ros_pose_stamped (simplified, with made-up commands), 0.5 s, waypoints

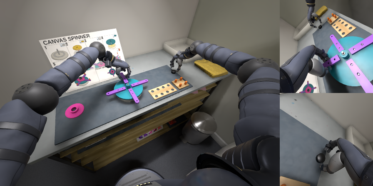R 681 -493 902, 0 0 -100, 100 7 0, 48, tips 15 15 124, 24 78 125, 7 78 125, -10 40 66, -22 39 60. L 650 -97 934, 0 0 -100, -13 99 0, 18, tips 15 -31 124, 24 -64 125, 6 -64 125, -10 -42 56, -22 -42 51. Base. Camera 125 -26 1357, 64 -22 -74, -32 -95 0
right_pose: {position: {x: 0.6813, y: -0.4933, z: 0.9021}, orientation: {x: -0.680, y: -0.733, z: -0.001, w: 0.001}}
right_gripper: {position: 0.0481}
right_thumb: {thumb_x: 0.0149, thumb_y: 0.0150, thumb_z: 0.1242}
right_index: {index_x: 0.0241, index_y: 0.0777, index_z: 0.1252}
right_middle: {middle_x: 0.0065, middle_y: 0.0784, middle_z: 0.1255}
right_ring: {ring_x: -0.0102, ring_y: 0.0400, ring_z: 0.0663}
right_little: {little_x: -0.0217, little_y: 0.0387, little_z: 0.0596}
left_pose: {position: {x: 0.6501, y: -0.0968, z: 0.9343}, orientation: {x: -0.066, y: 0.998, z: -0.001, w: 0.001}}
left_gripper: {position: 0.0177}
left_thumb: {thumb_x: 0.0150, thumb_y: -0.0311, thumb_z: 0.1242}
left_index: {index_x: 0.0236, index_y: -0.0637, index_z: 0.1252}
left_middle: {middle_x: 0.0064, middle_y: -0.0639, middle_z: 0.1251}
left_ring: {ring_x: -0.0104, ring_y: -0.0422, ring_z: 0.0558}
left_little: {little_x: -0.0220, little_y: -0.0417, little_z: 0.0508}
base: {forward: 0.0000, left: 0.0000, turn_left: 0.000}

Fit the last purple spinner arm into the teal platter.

right_pose: {position: {x: 0.6813, y: -0.4932, z: 0.9021}, orientation: {x: -0.680, y: -0.733, z: -0.001, w: 0.001}}
right_gripper: {position: 0.0479}
right_thumb: {thumb_x: 0.0150, thumb_y: 0.0150, thumb_z: 0.1242}
right_index: {index_x: 0.0241, index_y: 0.0778, index_z: 0.1252}
right_middle: {middle_x: 0.0065, middle_y: 0.0788, middle_z: 0.1254}
right_ring: {ring_x: -0.0102, ring_y: 0.0400, ring_z: 0.0656}
right_little: {little_x: -0.0214, little_y: 0.0386, little_z: 0.0596}
left_pose: {position: {x: 0.6512, y: -0.0948, z: 0.9255}, orientation: {x: -0.073, y: 0.997, z: -0.001, w: 0.001}}
left_gripper: {position: 0.0032}
left_thumb: {thumb_x: 0.0161, thumb_y: -0.0441, thumb_z: 0.1208}
left_index: {index_x: 0.0226, index_y: -0.0566, index_z: 0.1231}
left_middle: {middle_x: 0.0060, middle_y: -0.0577, middle_z: 0.1228}
left_ring: {ring_x: -0.0106, ring_y: -0.0424, ring_z: 0.0556}
left_little: {little_x: -0.0215, little_y: -0.0417, little_z: 0.0507}
base: {forward: -0.0002, left: 0.0000, turn_left: 0.000}
